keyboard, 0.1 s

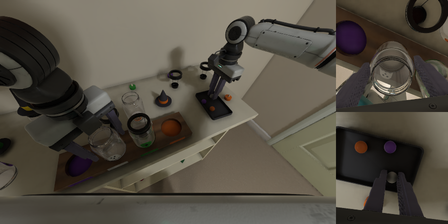R 214 372 394, 0 100 0, -41 0 91, 21. L -180 321 133, -1 100 0, 55 0 83, 86. Base. Head 0 52. Camera 1308, 0 79 61, 100 0 0

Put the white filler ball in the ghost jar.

R> r11 x3 L> r12
